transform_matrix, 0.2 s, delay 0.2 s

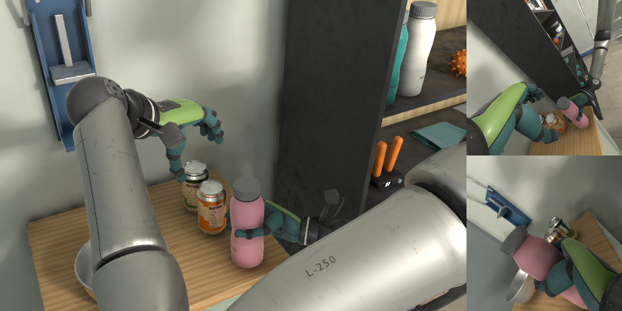R 502 241 106, 19 98 -1, 98 -19 0, 34, tips 16 20 123, 21 71 124, 4 65 124, -12 68 121, -27 81 109. L 466 337 331, 10 -30 -95, -32 89 -32, 78, tips 15 -2 125, 21 -94 125, 4 -94 125, -12 -96 121, -27 -97 106. Camera -83 622 740, 70 -45 -55, -54 -84 0
right matrix: 0.000 0.982 0.187 0.502 0.013 -0.187 0.982 0.241 1.000 0.002 -0.013 0.106; gripper: 0.034; thumb: 0.016 0.020 0.123; index: 0.021 0.071 0.124; middle: 0.004 0.065 0.124; ring: -0.012 0.068 0.121; little: -0.027 0.081 0.109
left matrix: -0.942 -0.321 0.097 0.466 -0.335 0.893 -0.301 0.337 0.010 -0.316 -0.949 0.331; gripper: 0.078; thumb: 0.015 -0.002 0.125; index: 0.021 -0.094 0.125; middle: 0.004 -0.094 0.125; ring: -0.012 -0.096 0.121; little: -0.027 -0.097 0.106

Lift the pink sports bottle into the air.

right matrix: 0.002 0.983 0.186 0.502 0.013 -0.186 0.982 0.241 1.000 0.001 -0.014 0.106; gripper: 0.019; thumb: 0.018 0.049 0.115; index: 0.021 0.054 0.121; middle: 0.004 0.059 0.121; ring: -0.012 0.060 0.119; little: -0.027 0.080 0.109
left matrix: -0.995 -0.094 0.019 0.475 -0.095 0.968 -0.233 0.309 0.004 -0.234 -0.972 0.335; gripper: 0.076; index: 0.021 -0.093 0.125; middle: 0.004 -0.093 0.125; ring: -0.012 -0.093 0.121; little: -0.028 -0.095 0.107
